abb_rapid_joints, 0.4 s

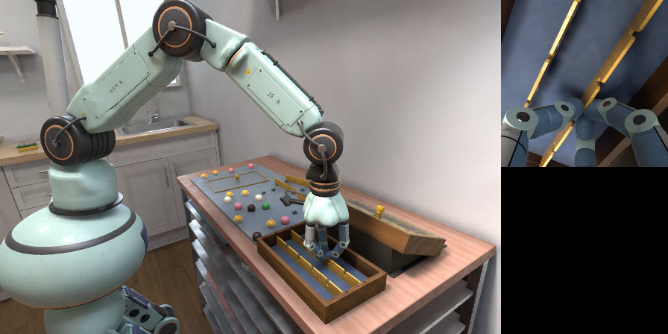R joints 44 45 86 7 43 -47, 397 -405 36, 1 -2 -100, 100 -2 1, 0, tips 0 -10 146, 6 4 146, -6 4 146. Torso joints 279. Base. Camera 28 -789 425, 44 84 -32, 87 -48 -8
MoveAbsJ [43.6,45.3,85.6,6.8,42.7,-47.0], vmax, fine, tool0;
g_MoveTo 0.0;
Set_thumb [0.0,-9.7,146.1];
Set_index [5.7,4.4,146.1];
Set_middle [-5.6,4.4,145.6];
Set_torso [279.2];
Set_base [0.0,0.0,0.0];

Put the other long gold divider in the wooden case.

g_MoveTo 18.5;
Set_thumb [0.0,-19.3,146.3];
Set_index [15.8,9.4,146.2];
Set_middle [-15.2,8.9,145.8];
